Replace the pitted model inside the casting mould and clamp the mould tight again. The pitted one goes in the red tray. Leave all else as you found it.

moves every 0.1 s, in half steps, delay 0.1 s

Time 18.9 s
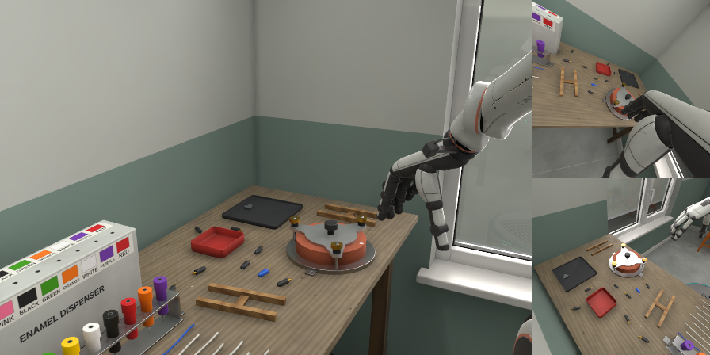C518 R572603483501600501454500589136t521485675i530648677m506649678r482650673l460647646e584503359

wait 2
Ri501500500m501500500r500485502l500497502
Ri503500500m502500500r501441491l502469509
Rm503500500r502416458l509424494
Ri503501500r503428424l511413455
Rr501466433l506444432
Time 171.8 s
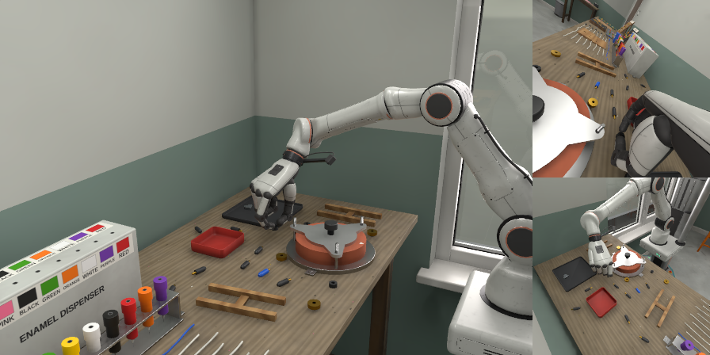C518 R504651581496600496422494438002t524550654i526583657m509564589r485561579l469560572e606555549

R498538501
R500518500
hold
R502500499
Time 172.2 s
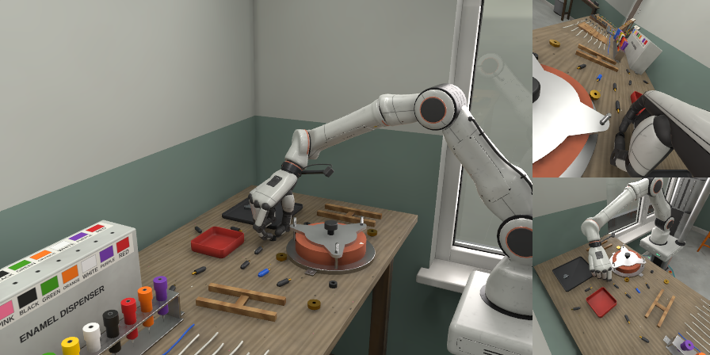C518 R503656582495600496422494438002t525550655i526583657m509564589r485561579l469560572e605556550

hold
Rt501510496i501489495
Rt500503498i500496498
Rt500499500i500501500
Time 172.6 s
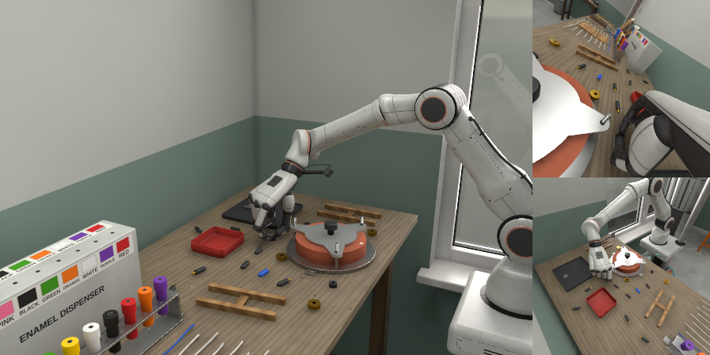C518 R503656582495600497422494438002t525550655i526583657m509564589r485561579l469560572e605556550

Rt500498500
Rt500498500i500503500
Rt500498500
Rm500499506r500499502l500499502
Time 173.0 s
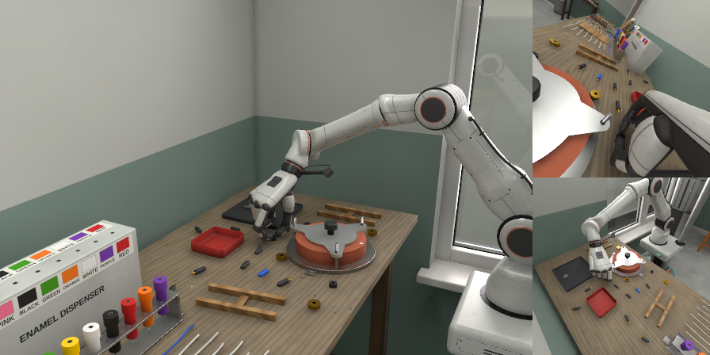C518 R503657582495600496422494438006t525548654i526586657m509564589r485561579l469560572e605556550

Rm500499508r500497509l501497507
Rt499500500m500500508r500498506l501498505
Rm500500509r501496506l501498507
R502494499i499500499m500499508r501497505l500500504
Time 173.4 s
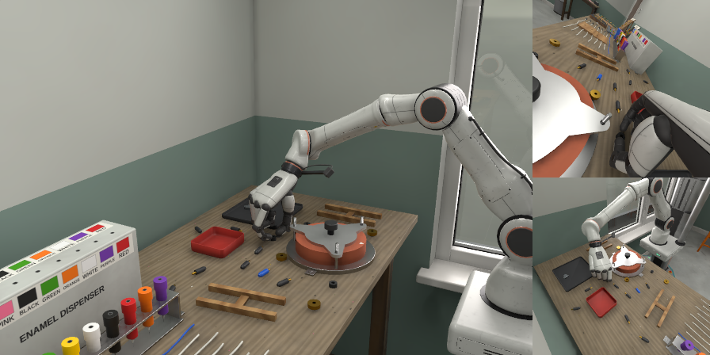C518 R503657582495600496422494438006t525547654i526586657m509563599r486558587l469557578e605556550

R502472499
R503448501r500500503l501500502
R501438502r500501502l501500502
R500442500
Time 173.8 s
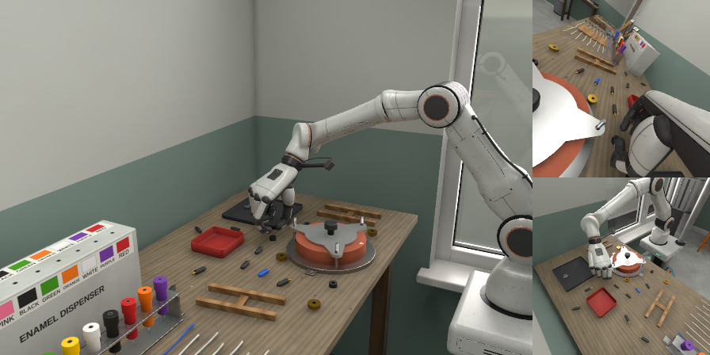C518 R503648582495600497422494438005t524547654i525587657m509561605r486556591l469557582e607554548

R502464499r500501502l500499502
hold
hold
hold
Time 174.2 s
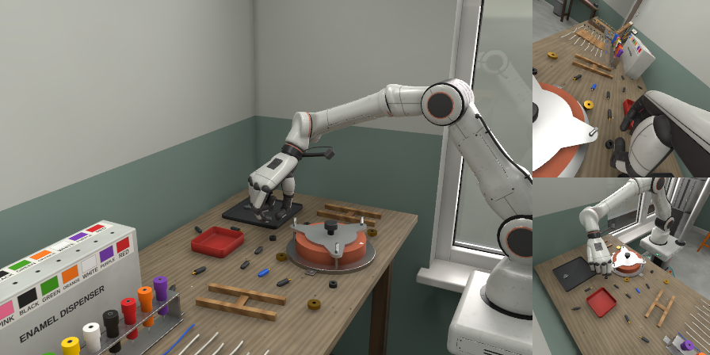C518 R503643582495600497422494438005t524547654i525587657m509561605r486557593l469556584e607553548

R502498499l501500500
Rt500495506i500503505m499500507
Rt500479518i498524519m498507532
Rt500459523i500546522m497538562
Rt501450515i507550514m497567562
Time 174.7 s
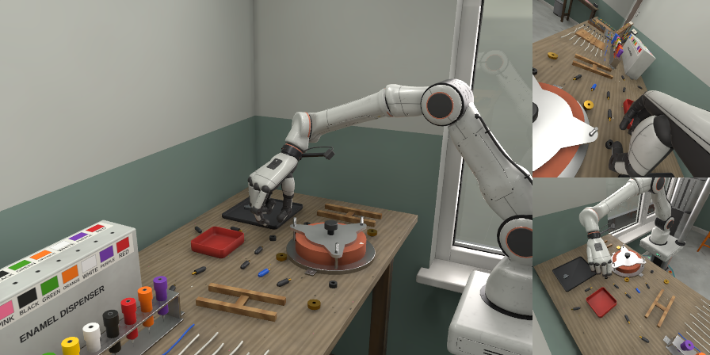C518 R503643582495600496422494438042t524527672i523612676m507568639r486557593l470556584e607553548

Rt499460504i506532502m499578539
Rt497478498i508516497m503548511
Rt497489498i504507498m503526501
hold
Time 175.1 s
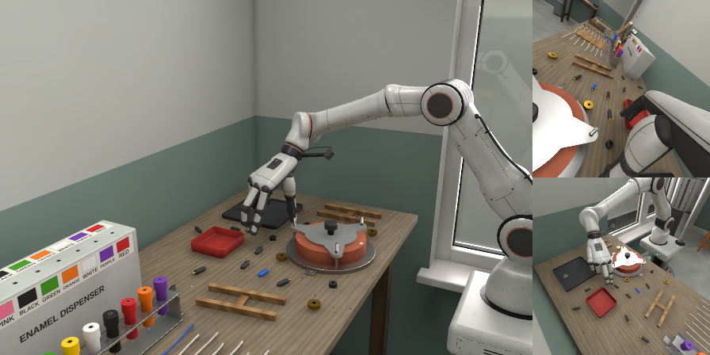C518 R503643582495600496422494438134t522487676i532642679m508643678r486557593l470556584e607553548

Ri502507498
hold
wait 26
R508482498500506500500t500508502i500498501m500498500
R515466494500514500500t500514502i500492501m500492500
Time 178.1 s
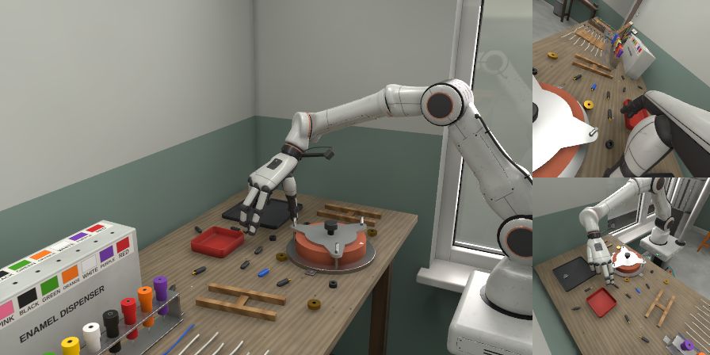C518 R503643582495600496422494438136t522484675i534649677m509649678r486557593l470556584e608552547

R524458486500526500500t500517501i500489501m500488500
R533462481501536497500t499512500i500488500m500488500
R538464478502540499500t499510500i500489500m501488500
R542464477502544499500t499512500i500489500m501488500
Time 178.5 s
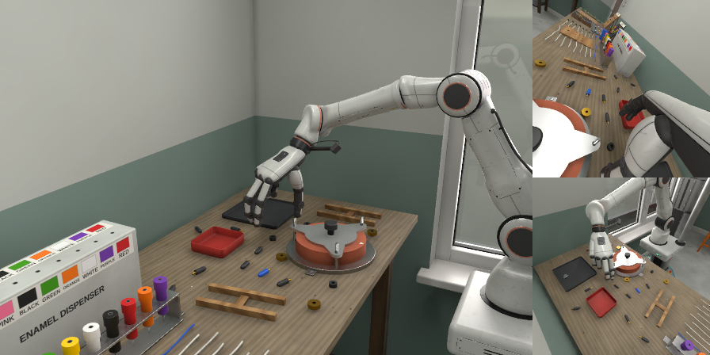C518 R509635579495600497410495457112t522502677i534635678m508636678r486557593l470556584e620543537

R542470477501544497500t500515500i500489500m500488500
R540472477501544497500t500512500i500489500m500488500
R540476477501544497500t500510500i500489500m500488500
R542476477501544497500t500509500i500489500m500488500
